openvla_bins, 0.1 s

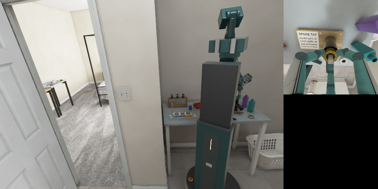R 1031 32 1579, 12 92 38, 83 12 -54, 37, tips 0 -27 152, 23 13 152, -23 14 152. Base. Camera 911, -11 -92 -38

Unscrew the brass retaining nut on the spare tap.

128 128 128 128 137 131 67 128 127 128 129 129 128 127 129 128 128 128 128
